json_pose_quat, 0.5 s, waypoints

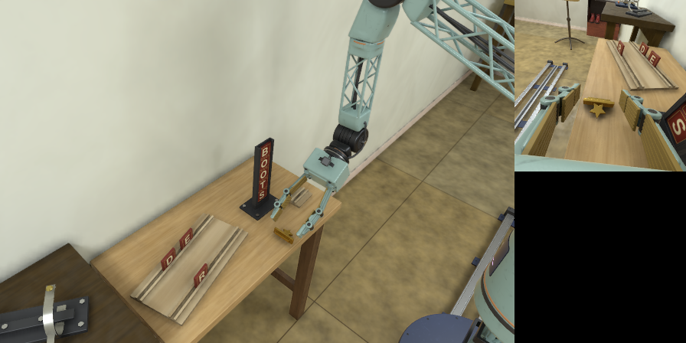R 651 284 796, -1 86 -50, 100 1 1, 84. Base. Camera 214 974 1679, 49 -58 -65, -74 -67 4
{"arm": {"position": [0.651, 0.284, 0.796], "rotation": [0.353, -0.608, -0.618, -0.352], "gripper": 0.084}, "base": [0.000, 0.000, 0.000]}

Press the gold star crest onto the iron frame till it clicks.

{"arm": {"position": [0.651, 0.297, 0.767]}, "base": [0.000, 0.000, -0.001]}
